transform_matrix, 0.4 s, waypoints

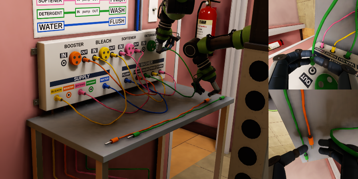R 272 -269 37, 12 -30 -94, 99 2 12, 24, tips 0 -21 130, 12 20 130, -12 20 131. L 526 -292 205, 25 -59 -77, 8 81 -59, 4, tips 0 9 126, 12 -11 130, -12 -13 131. Base. Camera -532 1157 530, 63 -72 -29, -75 -66 4
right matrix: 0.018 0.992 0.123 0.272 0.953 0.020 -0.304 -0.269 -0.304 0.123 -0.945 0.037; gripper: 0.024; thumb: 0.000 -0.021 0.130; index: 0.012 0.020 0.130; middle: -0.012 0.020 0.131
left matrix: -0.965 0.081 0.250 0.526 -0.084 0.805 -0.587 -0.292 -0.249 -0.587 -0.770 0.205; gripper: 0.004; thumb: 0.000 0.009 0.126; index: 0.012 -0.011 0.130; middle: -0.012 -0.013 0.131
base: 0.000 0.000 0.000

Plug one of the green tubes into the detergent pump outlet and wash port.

right matrix: 0.016 0.992 0.127 0.273 0.952 0.024 -0.306 -0.269 -0.307 0.126 -0.943 0.037; index: 0.012 0.020 0.131
left matrix: -0.962 0.079 0.261 0.547 -0.093 0.806 -0.584 -0.292 -0.256 -0.586 -0.768 0.207; gripper: 0.000; thumb: 0.000 -0.004 0.117; index: 0.012 0.001 0.122; middle: -0.012 0.003 0.121
base: 0.000 0.000 0.001
